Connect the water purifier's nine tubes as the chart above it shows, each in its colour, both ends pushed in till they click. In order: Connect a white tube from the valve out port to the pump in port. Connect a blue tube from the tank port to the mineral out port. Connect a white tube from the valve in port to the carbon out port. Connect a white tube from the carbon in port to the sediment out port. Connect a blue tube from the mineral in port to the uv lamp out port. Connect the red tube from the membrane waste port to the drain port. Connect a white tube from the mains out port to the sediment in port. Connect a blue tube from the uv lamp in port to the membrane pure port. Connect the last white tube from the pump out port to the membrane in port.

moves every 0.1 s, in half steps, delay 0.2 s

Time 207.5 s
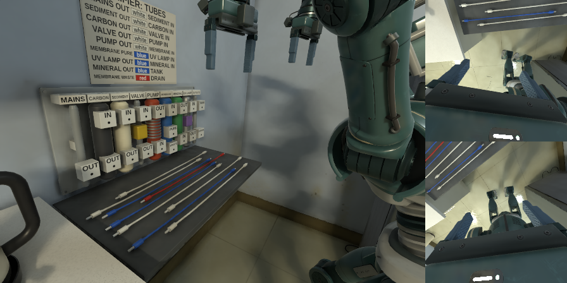C517 R576485433501600500576499565110e642465443 L511495373500600500576500565110e542473313

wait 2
L497500500503500503500
L492500501505502507500
L484500500507504511500
L479498500510506516500e505506481
L473494501513508522500e508508475
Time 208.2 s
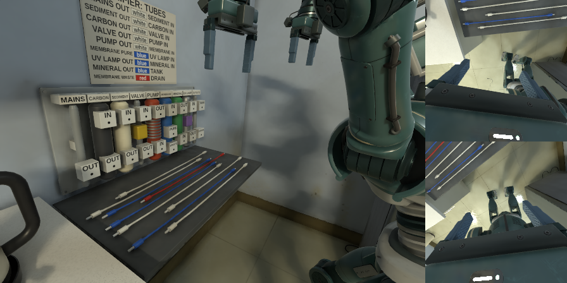C517 R576485433501600500576499565110e642465443 L510495373497600503577501564110e542473312

L469492500515510526500e508512472
L463488500517514530500e507516467
L457484501520516535500e508520462
L453476503521518541500e508524460
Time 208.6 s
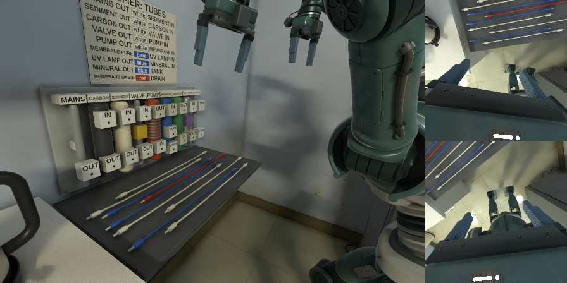C517 R576485433501600500576499565110e642465443 L504494373480597514580508559110e543475307

L455466504520520548500e506528458
L455456507520522554500e506532455
L459444508521526559500e506538455
L467432509520528566500e503542456
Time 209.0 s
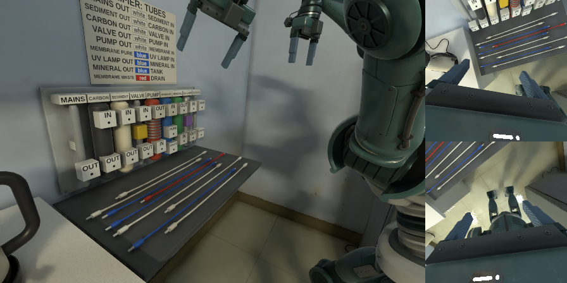C517 R576485433501600500576499565110e642465443 L494488374454582532582527550110e544480298

L478420510518530572500e502548457
L495406512514532580500e499550460
L512400510513530584500e496554465
L514410509513526584500e489560470
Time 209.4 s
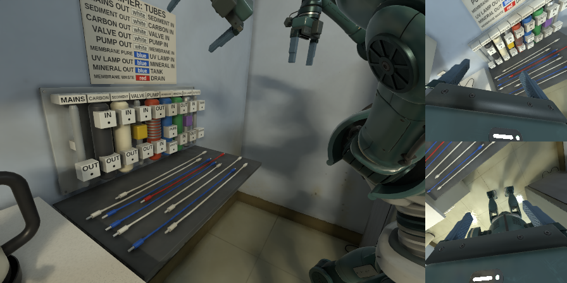C517 R576485433501600500576499565110e642465443 L488472376430545555569561538110e545489289

L497438510511520577500e480564478
L484458513509516573500e473562488
L488458508509514573500e471562494
L505446504509512576500e467562501
